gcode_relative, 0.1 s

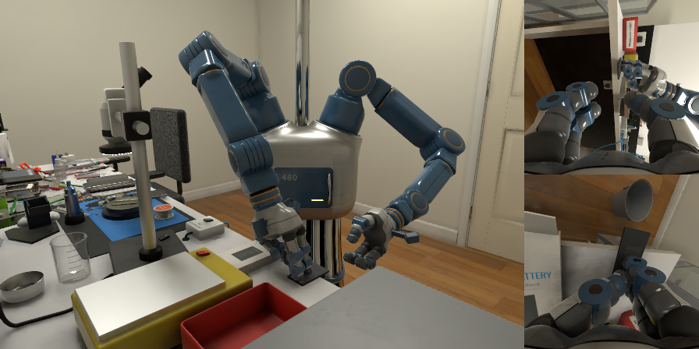R 608 -32 768, 24 35 -91, 52 74 42, 0, tips 0 11 106, 13 24 125, -15 25 124. L 507 109 756, 70 -69 -17, 12 -12 99, 30, tips 0 27 116, 15 -25 117, -15 -25 117. Camera 1192 -20 1096, -96 -10 -25, -10 100 -2

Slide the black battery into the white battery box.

T1 G91 G1 X-0.8 Y-2.6 Z7.3 A-0.2 B-0.1 C-0.3 S0.0
T1 M100 (index) -0.1 -1.1 0.0
T2 G91 G1 X7.1 Y-6.7 Z-0.2 A0.0 B0.0 C0.0 S21.3
T2 M100 (thumb) 0.0 1.7 0.0
T2 M100 (index) 0.0 -1.7 0.0
T2 M100 (middle) 0.0 -1.7 0.0
